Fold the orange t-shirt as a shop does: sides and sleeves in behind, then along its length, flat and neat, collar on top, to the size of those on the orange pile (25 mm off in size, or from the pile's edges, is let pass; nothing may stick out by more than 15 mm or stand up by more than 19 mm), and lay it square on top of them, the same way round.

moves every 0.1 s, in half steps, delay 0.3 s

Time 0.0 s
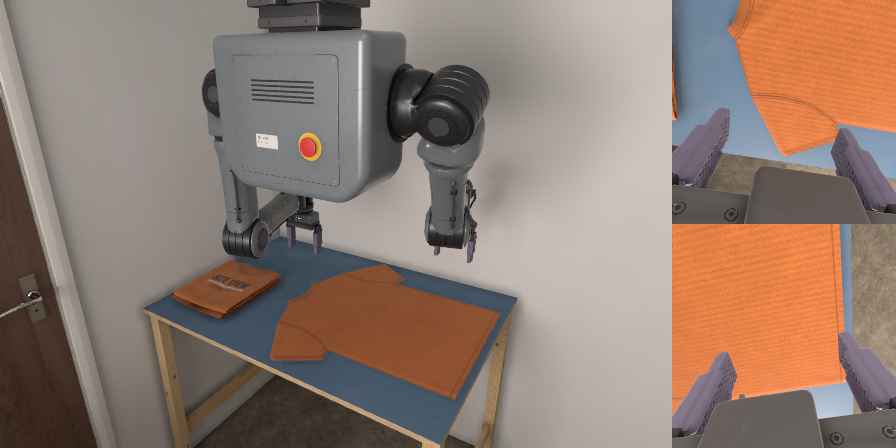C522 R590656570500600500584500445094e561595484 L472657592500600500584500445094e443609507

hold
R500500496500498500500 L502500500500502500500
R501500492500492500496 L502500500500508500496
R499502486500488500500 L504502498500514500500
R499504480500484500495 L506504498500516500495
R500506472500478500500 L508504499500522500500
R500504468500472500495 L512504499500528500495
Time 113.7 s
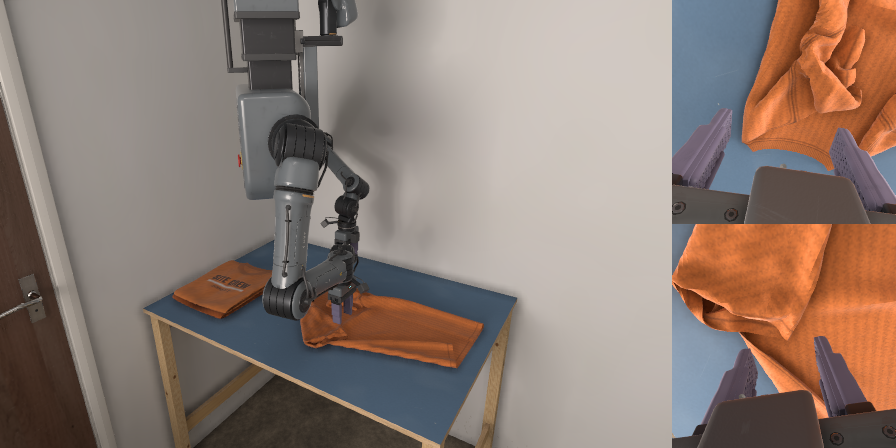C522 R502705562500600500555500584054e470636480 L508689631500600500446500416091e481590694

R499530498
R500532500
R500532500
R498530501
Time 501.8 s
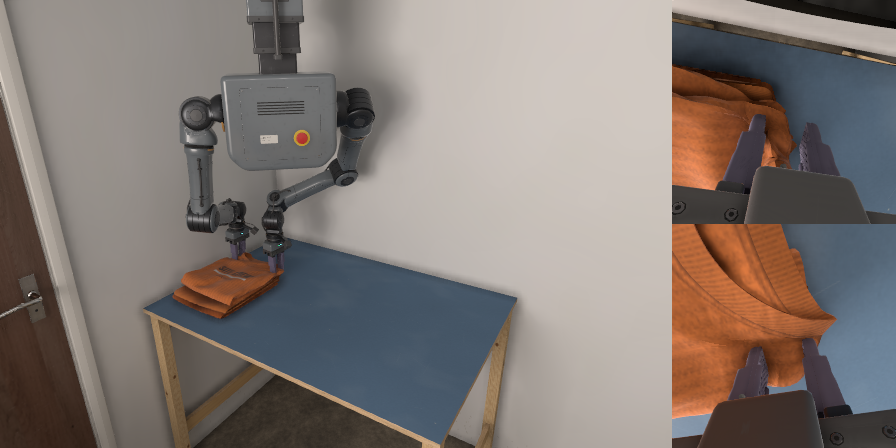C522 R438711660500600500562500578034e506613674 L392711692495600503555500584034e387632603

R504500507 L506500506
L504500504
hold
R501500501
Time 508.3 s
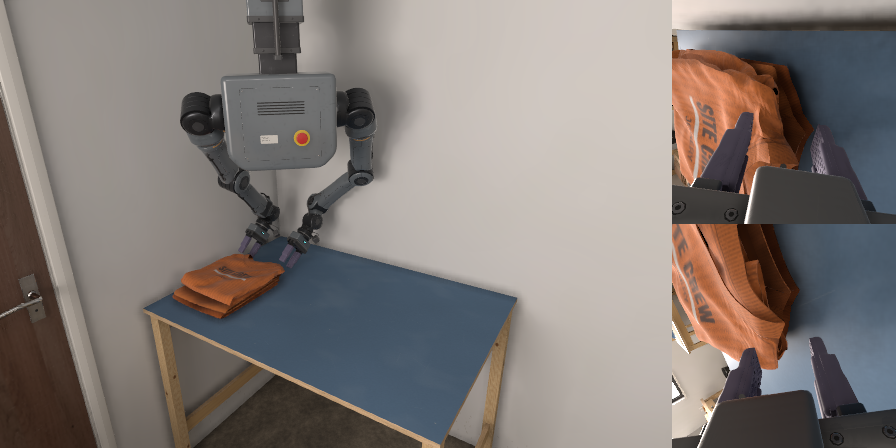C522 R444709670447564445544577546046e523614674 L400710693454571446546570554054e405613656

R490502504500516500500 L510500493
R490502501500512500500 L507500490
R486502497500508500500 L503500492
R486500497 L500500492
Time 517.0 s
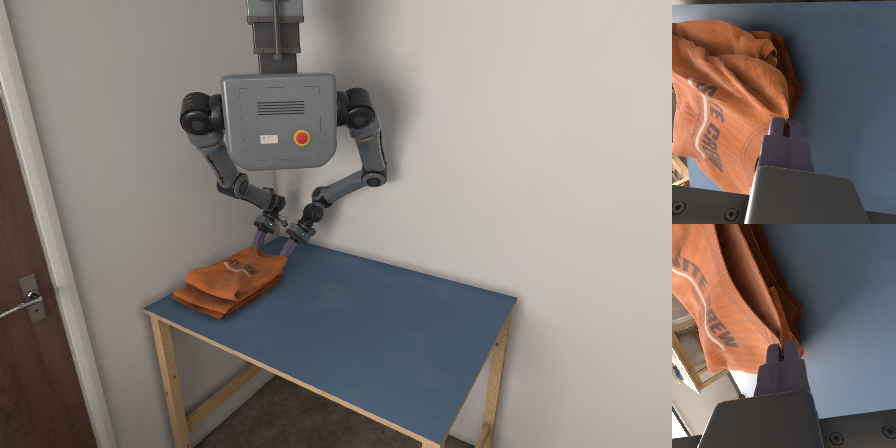C522 R443703675443570458556571542003e535614671 L410703697459576449547565559003e405616652

R501516499503498497500 L500516500503500497500
R501516501503498497500 L500516503
R499516501503500497500 L497518500501500499500
R500512500 L500512503
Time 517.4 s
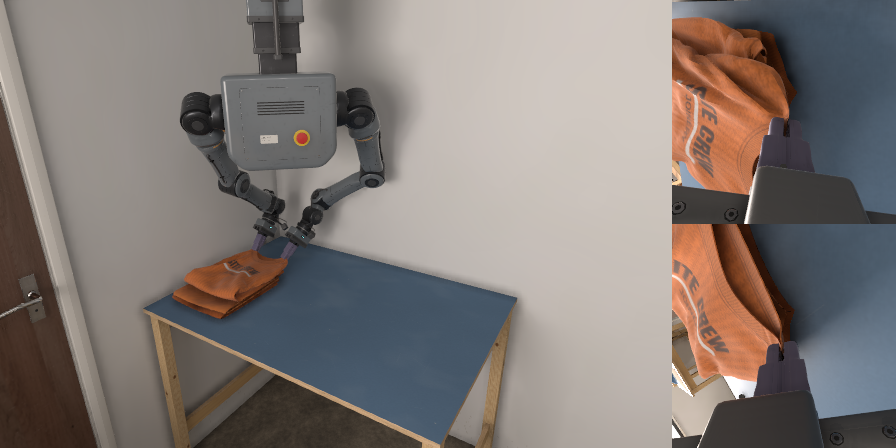C522 R443707674445572459558569543003e533614671 L410707697460577451548563561003e405615652

R501508499 L500508500501500499500
hold
L500502500
hold
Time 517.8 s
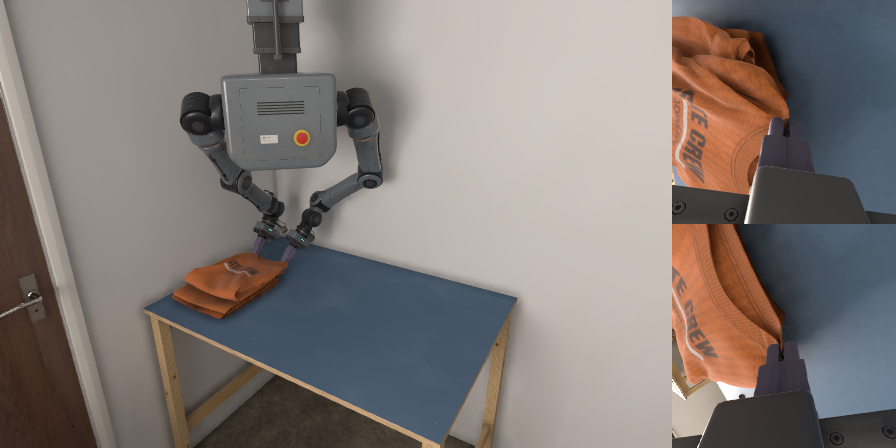C522 R443710675446574460559567545003e531615671 L409710697461578451549562561003e407614654

R501500501
hold
hold
hold
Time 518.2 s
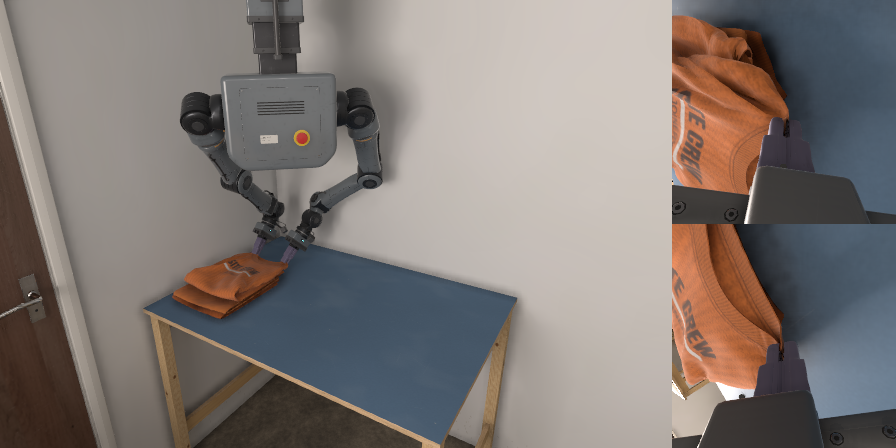C522 R443710675446574460559567545003e531615671 L409710697462579452549562562003e407614654

R500500500500500500533 L500500500500500500533
hold
hold
hold
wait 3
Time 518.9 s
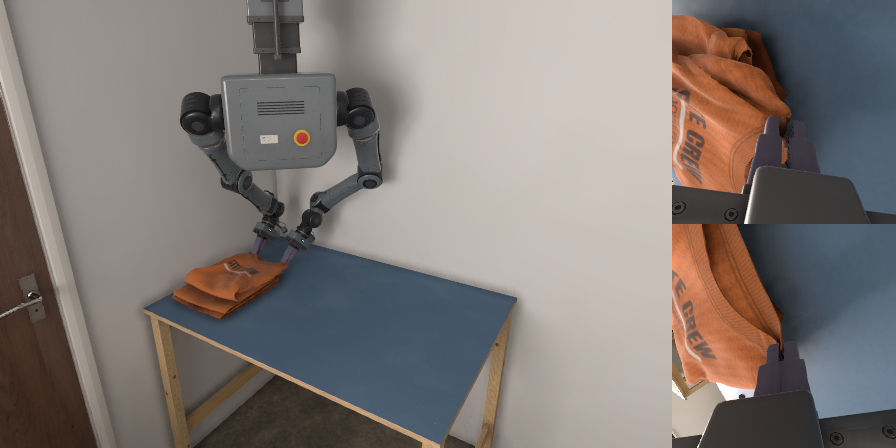C522 R443710675446574460559567545015e531615671 L409710697462579452549562562024e407614654

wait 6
R503500503500500497500 L503500503501500499500
R506500506501500496500 L504500507503500497500
R507500507506498494500 L506498509506500497500
R511500509507496493500 L507498510507500496500
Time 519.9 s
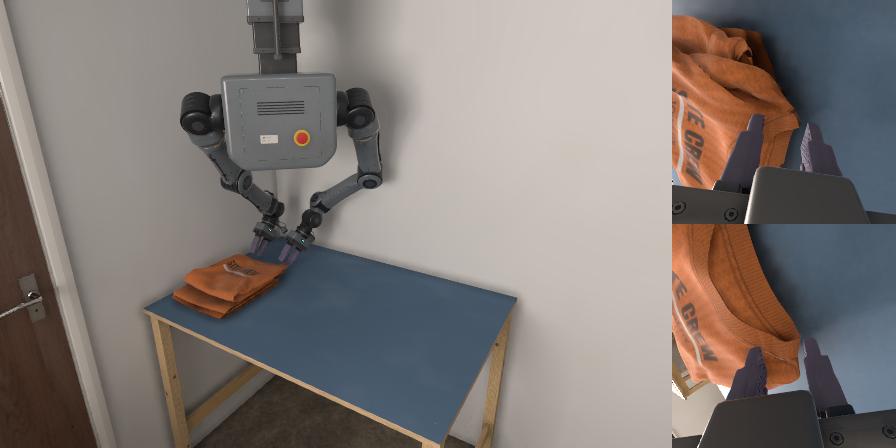C522 R443710675446574460559567545036e531615671 L409710697462579452549562562036e407614654

R513498510506496492500 L508498511506500494500
R513494513507498490500 L508496514507500493500
R511492511509498489500 L508492514510500493500
R510492507507496490500 L506492509510500493500
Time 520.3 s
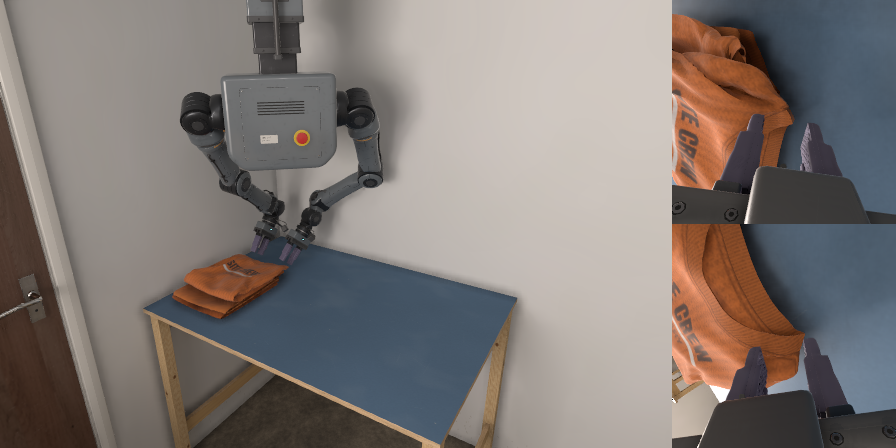C522 R445710676451578462561563548036e532614672 L411710699464582455551558564036e405616652

R507488507507496490500 L506490509507500493500
R507486507509496489500 L506486509507500493500
R506484506509496489500 L504482507510500493500
R506480503509496492500 L501482501509500494500
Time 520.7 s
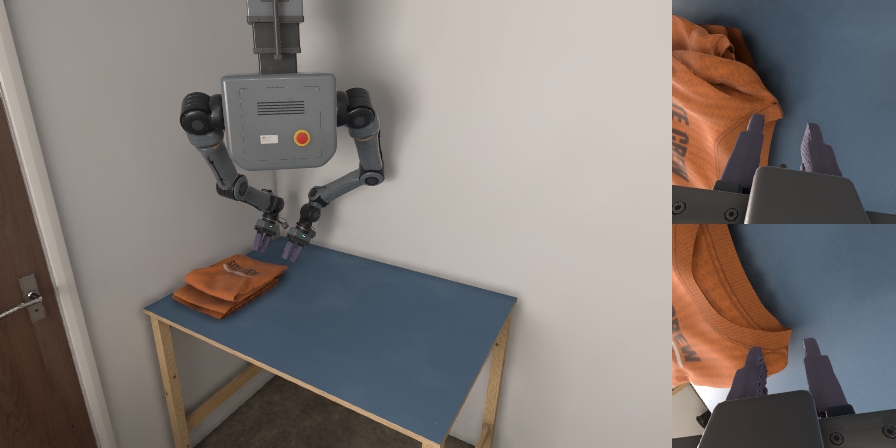C522 R448708679458584465565555553036e533612674 L412708702469587461554550568036e402619647

R504478501507496493500 L501480501506500494500
R501476501504498493500 L503474503506500494500
R499472499501498496500 L500472500
R499470499e508486511 L497472497
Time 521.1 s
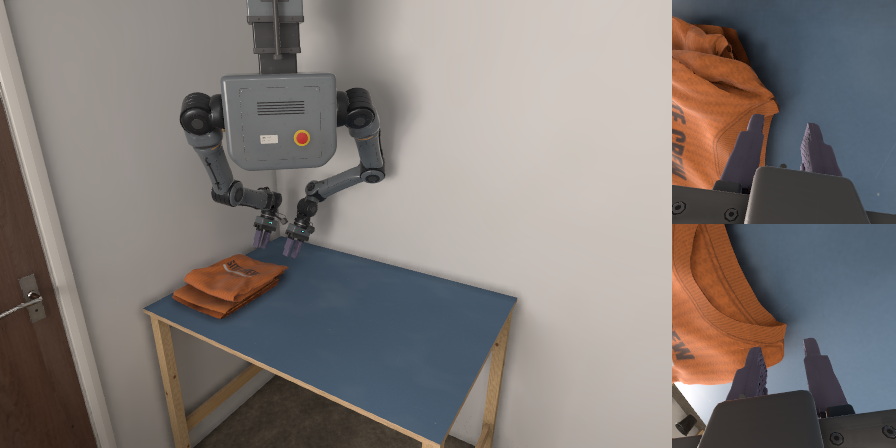C522 R449704680465589470567546559036e535610675 L413704703473590466556543571036e399623641

R500470497 L500472497
R500472497 L497472497
R496478496 L496478496
R497484497 L497484497
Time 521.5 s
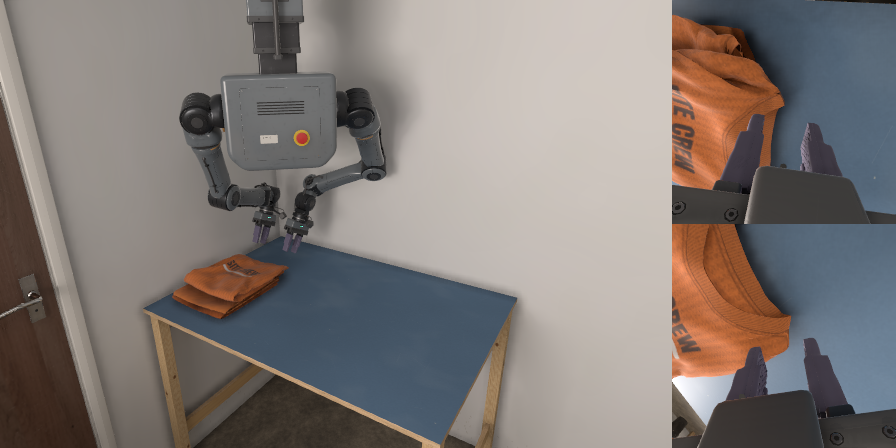C522 R449698680468590471567543560036e536608678 L413698703475591468557540572036e398625637

R499492499
L500498500
hold
hold
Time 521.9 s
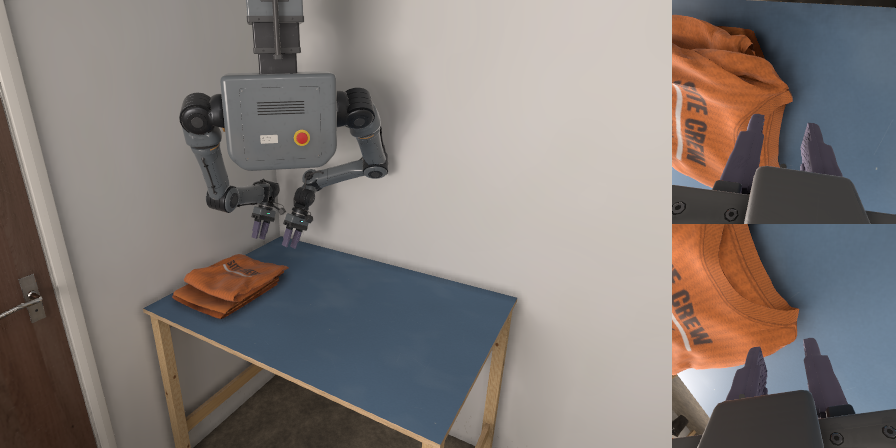C522 R449694679468590471567544560036e537607678 L413694702475591468557540572036e397625636

hold
B497502499
B493505497
B487508495
B481512492
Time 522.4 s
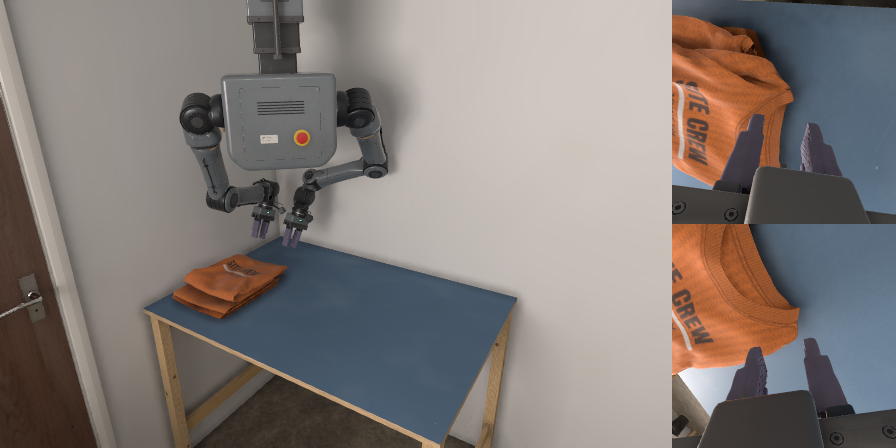C522 R449694679468590471567544560036e537607677 L413693702475591468557541572036e397625636

B475516490
B470519488
B465522487
B461525485
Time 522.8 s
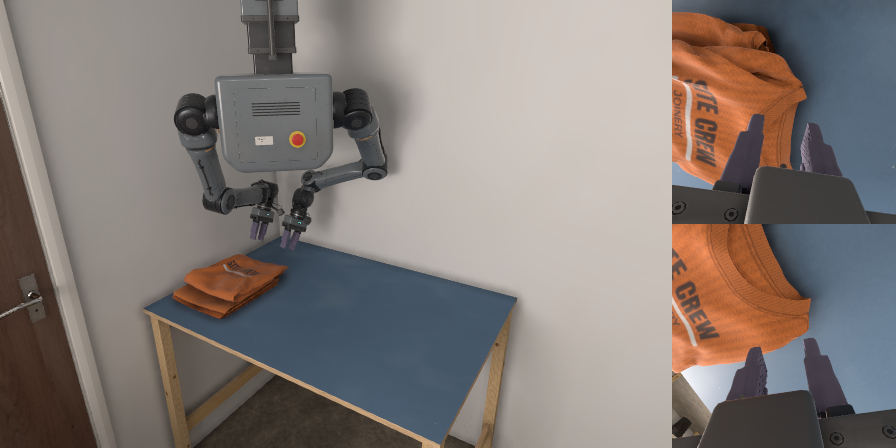C522 R446694670467590471568544558036e535607667 L411693695474591469558541570036e393625629

B457528483
B453531481
B450533480
B447535479
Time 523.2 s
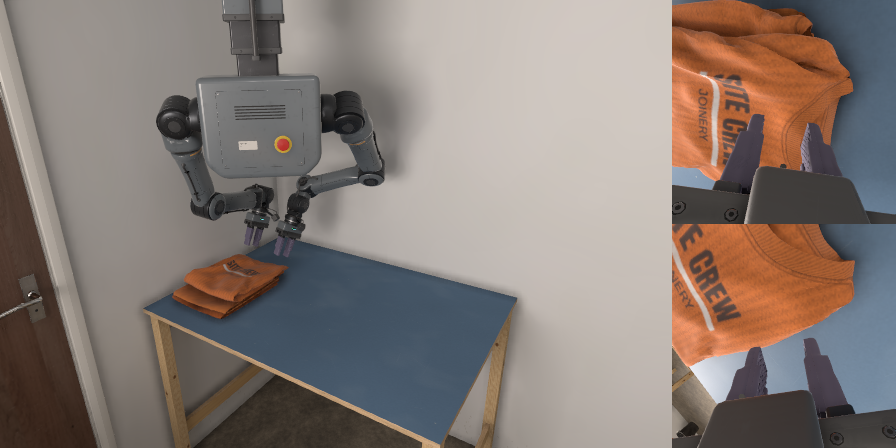C522 R441694652466590473571544555036e529607645 L407694678472591470562541567036e386625613

B445536478
B443537477
B442538477
B441539476
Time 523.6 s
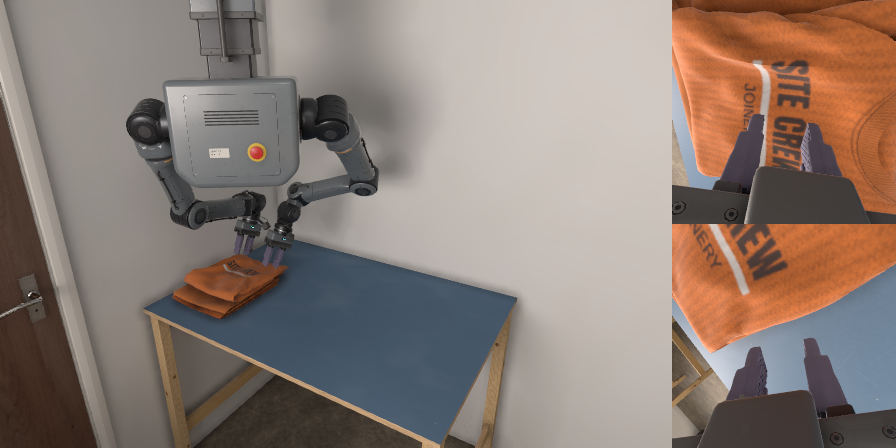C522 R432694627464590475575544550036e520607615 L400694656470591472566541563036e375625592

B441539476
B441539477
B442538477
B444537477
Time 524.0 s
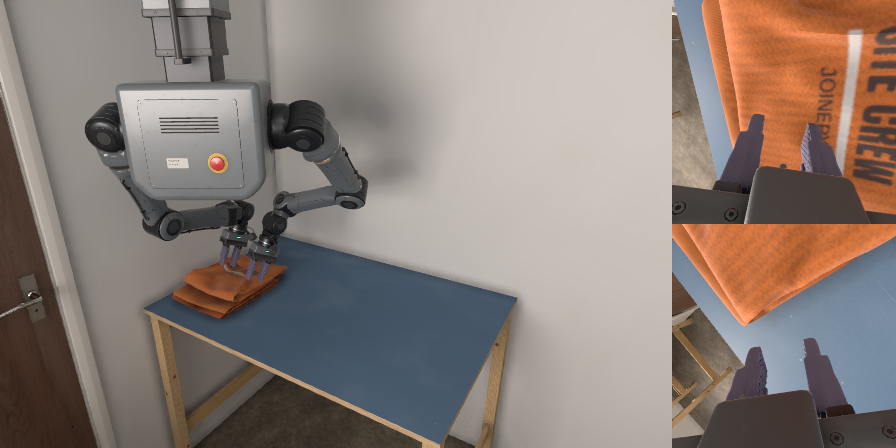C522 R421694601462590478578544545036e507607581 L391694631468591474570541558036e361625570

B446536478
B448534480
B451532481
B455530482
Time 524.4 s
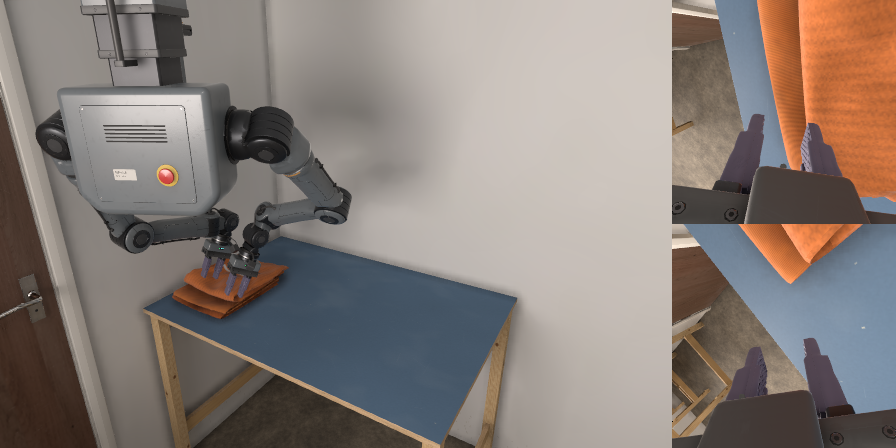C522 R408694576461590481581544539036e492607551 L380694608467591476574541553036e346625549

B459527483
B463524485
B467521487
B472517489
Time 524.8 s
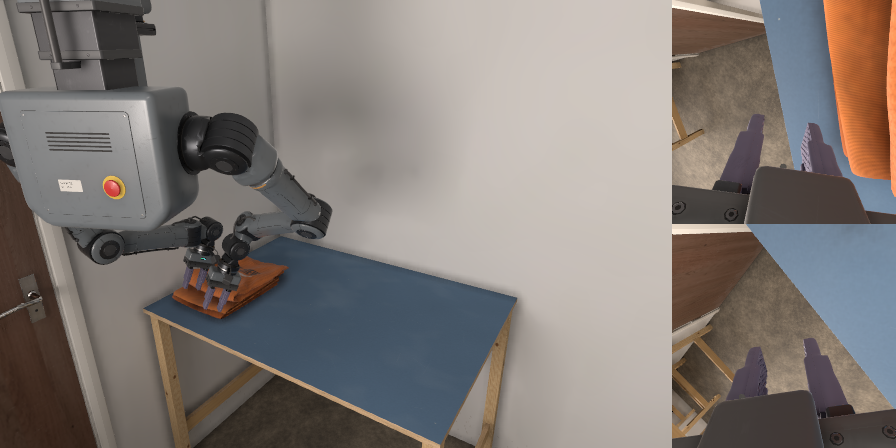C522 R396694556460590483583544535036e479607527 L369694590465591478577541549036e333625534

B477514491
B483511493
B489507496
B495504498
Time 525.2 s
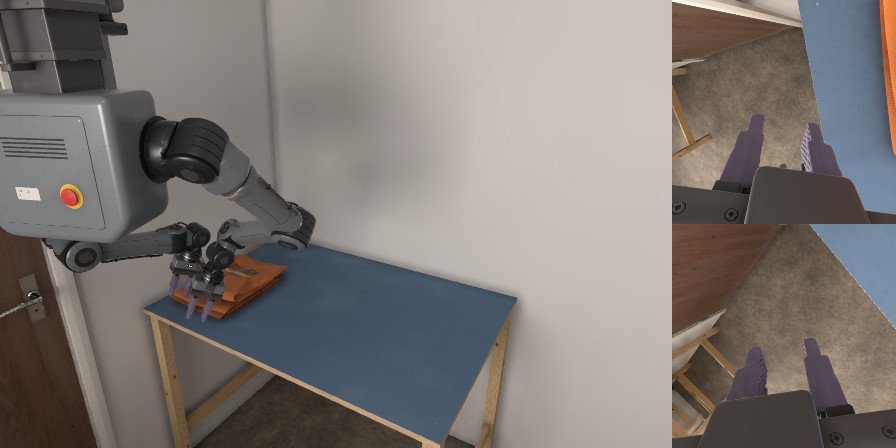C522 R388694545459590484584544532036e470607512 L363694580465591480579541546036e324625524

hold
hold
hold
hold
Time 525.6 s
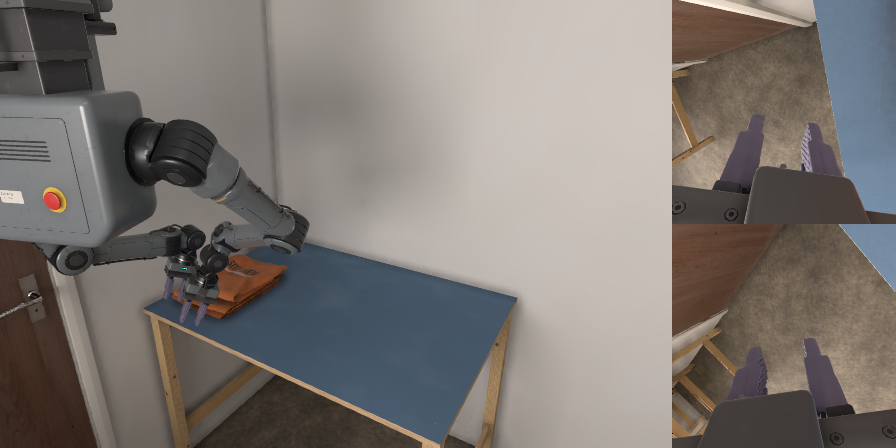C522 R386694542459590485585544531036e468607509 L361694577465591480579541545036e322625522

hold
hold
hold
R500498500e502504501 L500498500e498506499
Re506510501 Le496518498
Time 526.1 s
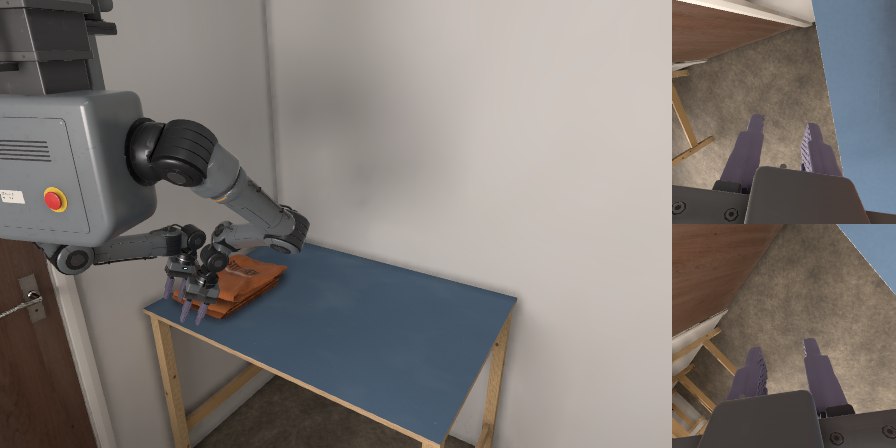C522 R386694542459590485585544531036e468607509 L361694577465591480579541545036e322625522

Re508518501 Le495528496
Re510522502 Le497532497
Re509522504 Le496534498
Re509522504 Le496534498
R500500500e507520503 L500500500e498530499
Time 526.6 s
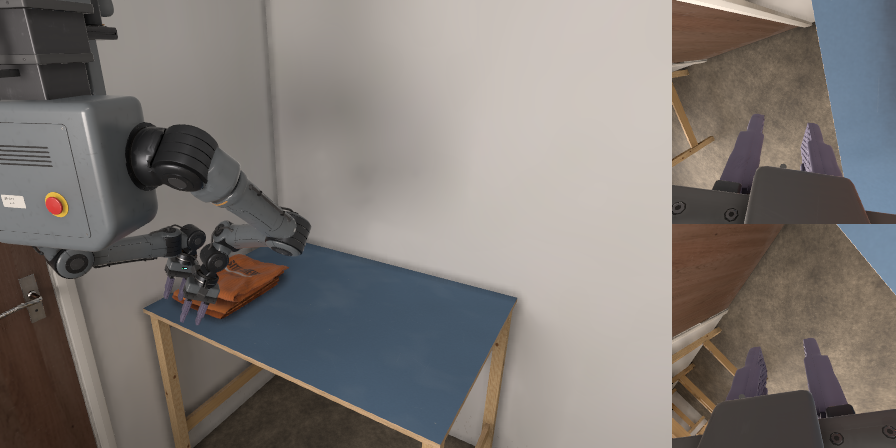C522 R386694542459590485585544531036e469610509 L361694577465591480579541545036e321631521

Re505516502 Le500522500
R500502500
hold
hold
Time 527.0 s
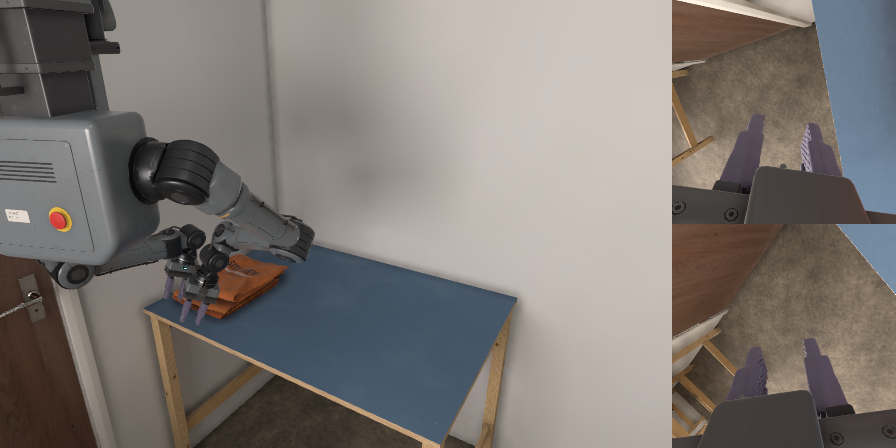C522 R386694542459590485585544531036e471615510 L361694577465591480579541545036e321637521

hold
hold
E498499
E481494
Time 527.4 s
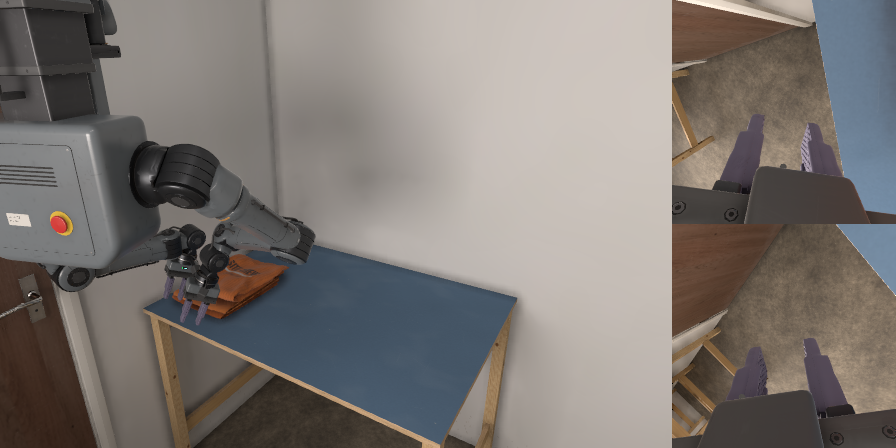C522 R386694542459590485585544531036e471615510 L361693577465591480579541545036e321637521

E452485
E421474
E400468
E398467
E417473
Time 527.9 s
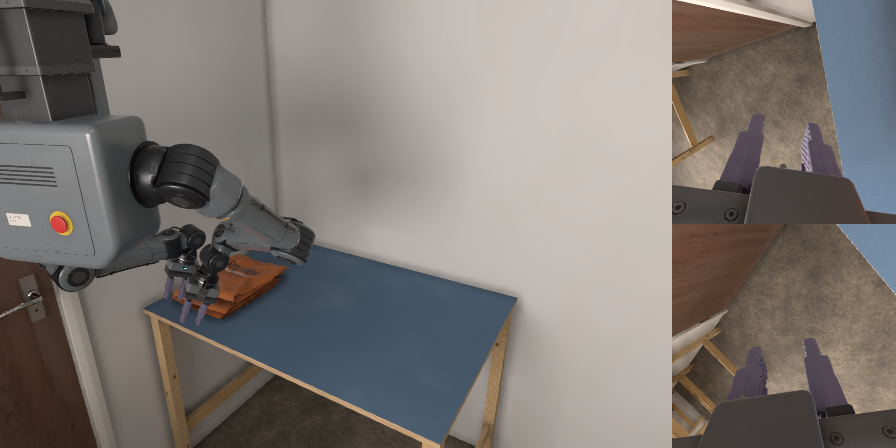C522 R386694542459590485585544531036e471615510 L361693577465591480579541545036e321637521

E449483
hold
hold
hold
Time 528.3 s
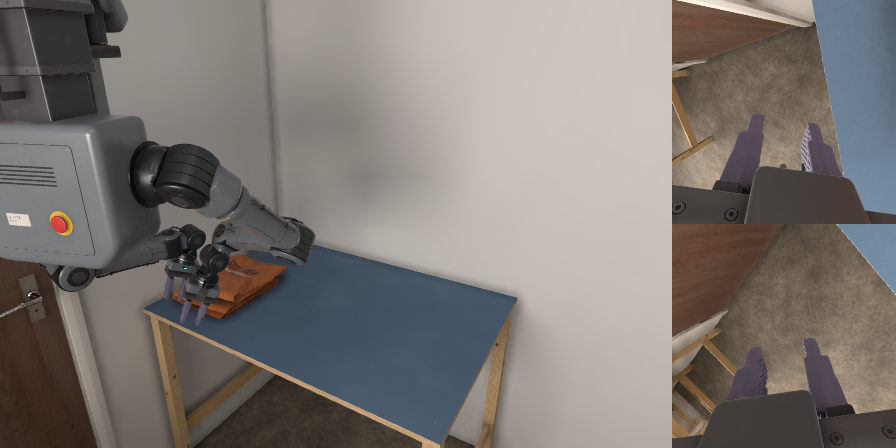C522 R386694542459590485585544531036e471615510 L361693577465591480579541545036e321637521

hold
hold
hold
R501500506502498498500 L497502505502498498500
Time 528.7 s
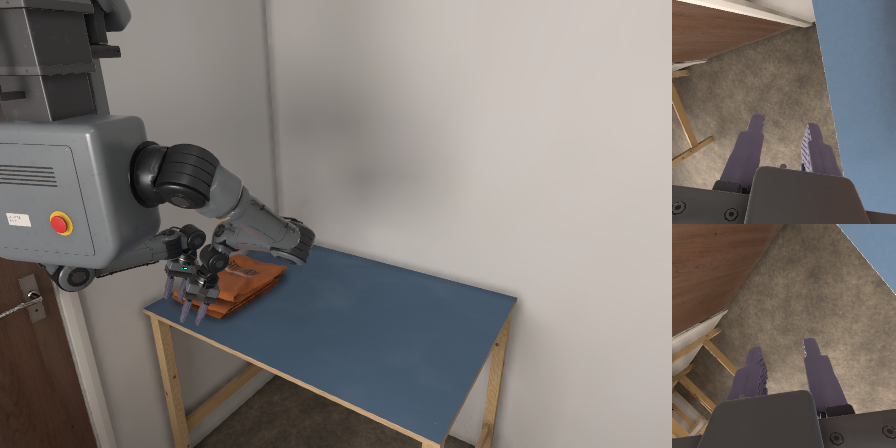C522 R386694542459590485585544531036e471615510 L361693577465591480579541545036e321637521

R502500510505498495500 L493502509505498495500
R501500516507498493500 L490500516509496494500
R499500520507496491503 L489500518509494492503
R500500526510494486500 L485502523511494490500
R502500528512492484504 L484502525514492488504
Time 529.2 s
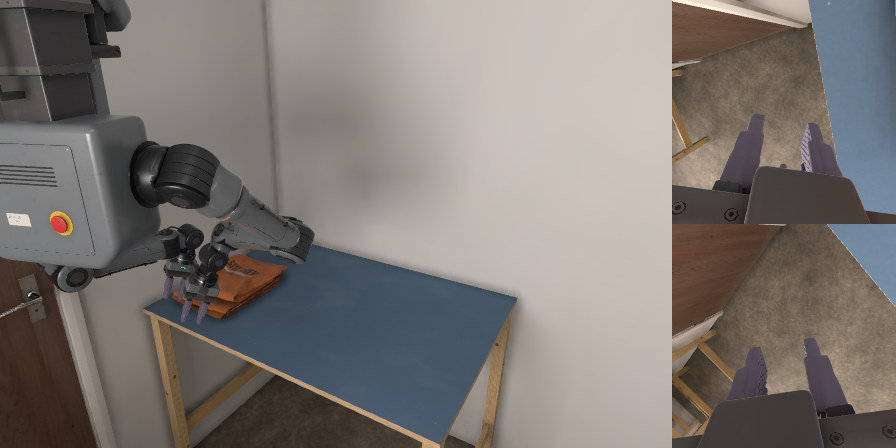C522 R386694544462592487585540533036e470614511 L360694579468593483580537548036e319638520

R503502530513492482500 L482504527518492485500
R504504536517492479500 L481504531520490485505
R502504538517490479500 L481504533522490484500
R502504538517490479503 L485506533521490482500
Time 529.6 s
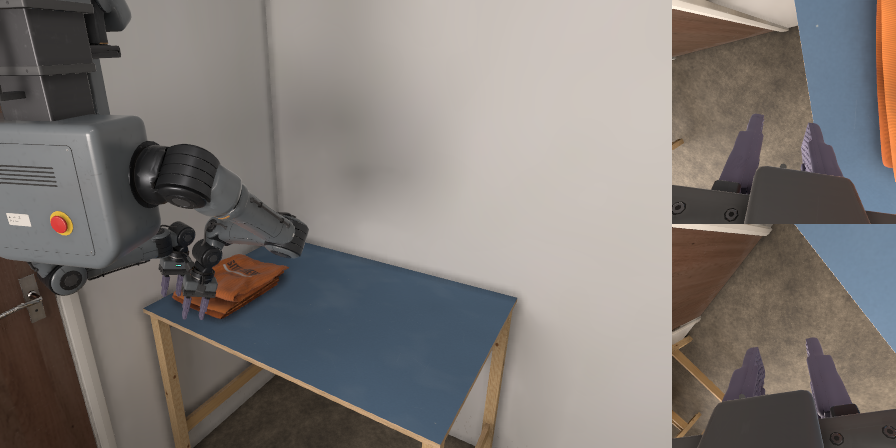C522 R387694551474596494587526541040e465613517 L357694585477597491579524556040e314639517

R504504536519490477500 L485506531521488482500
R504504538519490477500 L484506529521488482503
R504506536517490479500 L487506530521490482500
R503506534519490479504 L491506530521490482500
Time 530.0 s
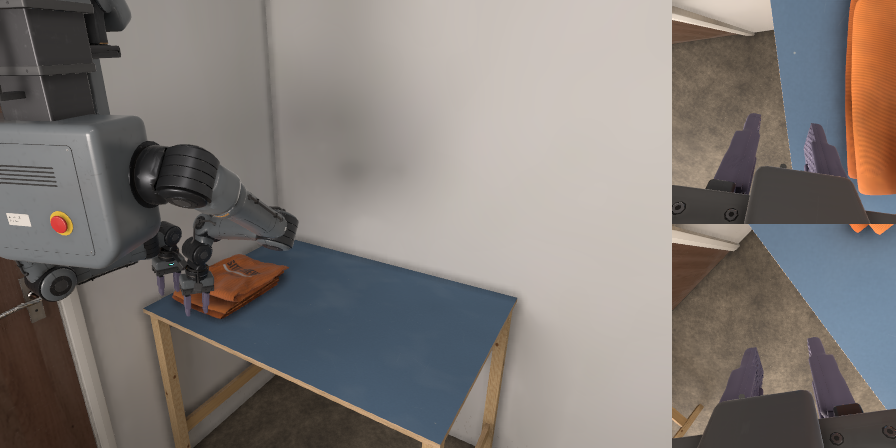C522 R387695559490599506587506550043e458611523 L353695592490599506576504565042e310641512

R505506534519490477500 L492506528521488482500
R505506532519490477500 L492506526521488482503
R503506532517492477500 L492506528521490482500
R505506532517492479503 L494506527521490482500
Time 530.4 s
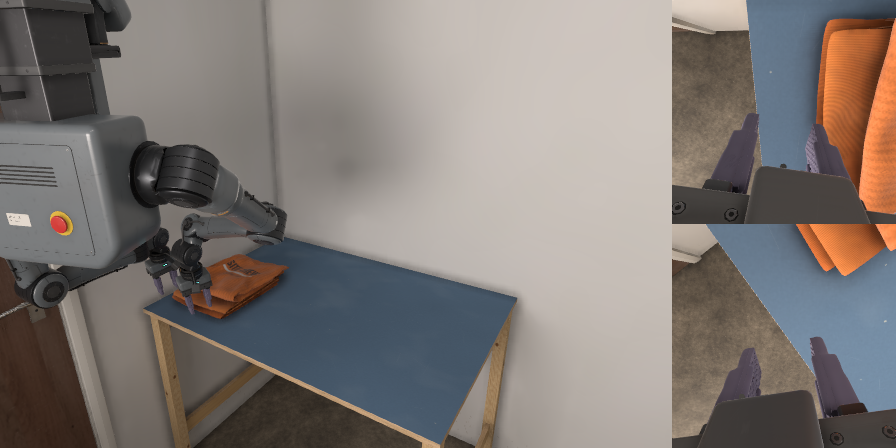C522 R388697567506598519581484556047e451609528 L351697599503598522569483570045e308642506

R505506532519490479500 L496506527523488482500
R506504527517490479500 L498506523521488482500
R503502516510494486500 L498504512513494490500
hold
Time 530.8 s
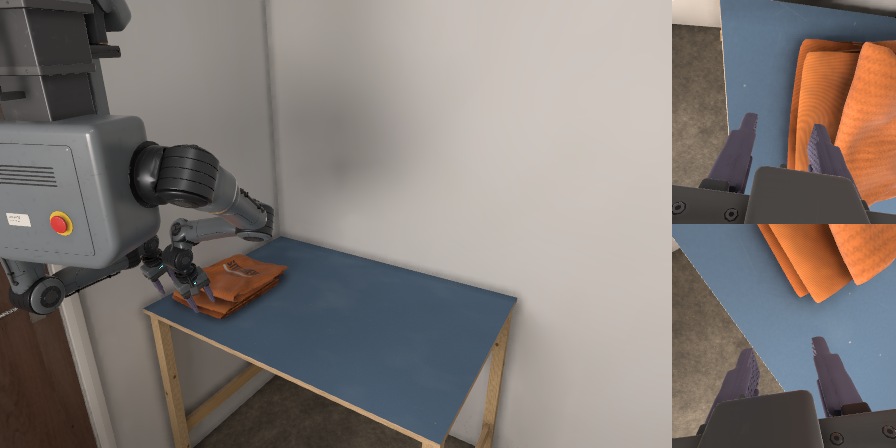C522 R389698574521592533573463558050e443608531 L349698605513591538559462571048e310643499

R500500502 L500500502
hold
hold
hold
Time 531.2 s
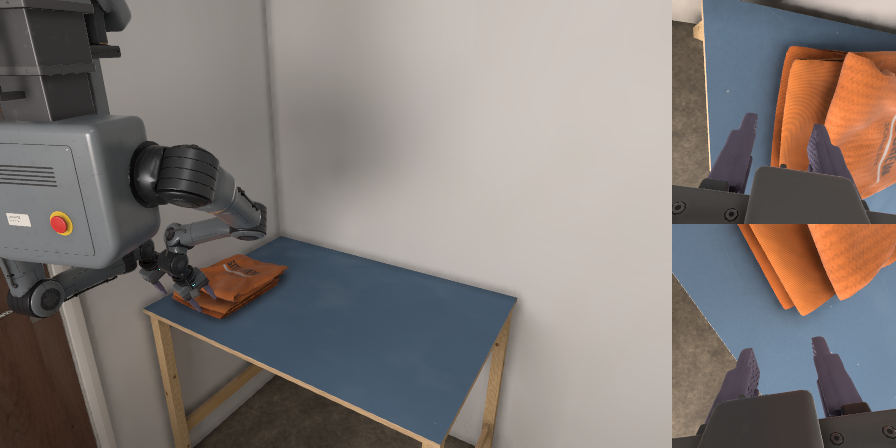C522 R390698576525589538569456558050e440608531 L349698607516588544555455570048e310643497

hold
L500500502
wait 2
L502500500
hold
R501502508505498495500e491494508 L501502506505498495503
